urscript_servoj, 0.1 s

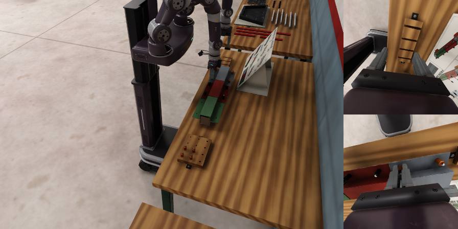R joints -41 30 48 93 1 10 40, 306 23 974, 0 0 -100, 1 100 0, 12. L joints 33 25 31 118 -2 6 -121, 295 341 1033, -1 0 -100, 100 0 -1, 68. Torso joints 897. Base. Camera 553 -1271 1855, -28 68 -68, 93 36 -2
servoj([-0.7080, 0.5173, 0.8346, 1.6172, 0.0114, 0.1665, 0.7022]) # right
rq_move(223) # right
servoj([0.5707, 0.4348, 0.5455, 2.0661, -0.0315, 0.0978, -2.1126]) # left
rq_move(71) # left
set_torso([0.897])
set_base([0.000, 0.000, 0.0000])

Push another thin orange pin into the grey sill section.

servoj([-0.7076, 0.5332, 0.8368, 1.6057, 0.0118, 0.1601, 0.7013]) # right
rq_move(255) # right
